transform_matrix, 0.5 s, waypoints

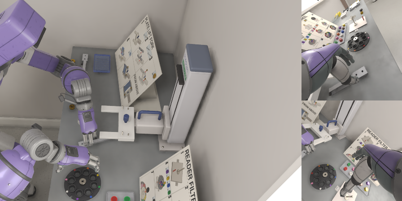R 420 -281 1047, 0 0 -100, 97 25 0, 96, tips 15 -12 123, 21 106 124, 4 106 125, -13 107 122. L 426 -41 858, 0 0 -100, -34 94 0, 44, tips 15 -17 124, 23 -76 125, 6 -76 125, -10 -41 66. Base. Camera 503 -811 2026, 14 64 -76, 99 -5 14
right matrix: -0.254 0.967 0.000 0.420 0.967 0.254 0.003 -0.281 0.003 0.001 -1.000 1.047; gripper: 0.096; thumb: 0.015 -0.012 0.123; index: 0.021 0.106 0.124; middle: 0.004 0.106 0.125; ring: -0.013 0.107 0.122
left matrix: -0.940 -0.341 0.004 0.426 -0.341 0.940 0.001 -0.041 -0.004 0.000 -1.000 0.858; gripper: 0.044; thumb: 0.015 -0.017 0.124; index: 0.023 -0.076 0.125; middle: 0.006 -0.076 0.125; ring: -0.010 -0.041 0.066
base: 0.000 0.000 0.000

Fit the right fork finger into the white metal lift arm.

right matrix: -0.254 0.967 0.000 0.420 0.967 0.254 0.002 -0.281 0.002 0.001 -1.000 1.047
left matrix: -0.940 -0.342 -0.001 0.424 -0.342 0.940 -0.006 -0.041 0.003 -0.005 -1.000 0.821; gripper: 0.031; thumb: 0.015 -0.025 0.124; index: 0.023 -0.070 0.125; middle: 0.006 -0.068 0.125
